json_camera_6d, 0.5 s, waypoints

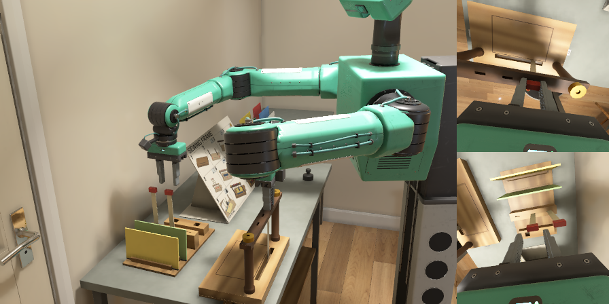R -182 86 1434, 3 94 34, -92 -11 38, 39. L 115 146 1329, 4 94 35, 34 -34 88, 25. Base. Camera 802, -3 -94 -35
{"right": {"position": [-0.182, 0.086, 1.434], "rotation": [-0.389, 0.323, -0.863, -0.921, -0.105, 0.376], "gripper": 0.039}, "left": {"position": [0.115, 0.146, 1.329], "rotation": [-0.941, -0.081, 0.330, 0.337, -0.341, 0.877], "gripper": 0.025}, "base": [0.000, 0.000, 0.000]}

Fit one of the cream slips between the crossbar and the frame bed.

{"right": {"position": [-0.182, 0.086, 1.435], "rotation": [-0.389, 0.323, -0.863, -0.921, -0.105, 0.376], "gripper": 0.039}, "left": {"position": [0.115, 0.146, 1.329], "rotation": [-0.941, -0.079, 0.330, 0.337, -0.341, 0.878], "gripper": 0.040}, "base": [0.000, 0.000, 0.000]}
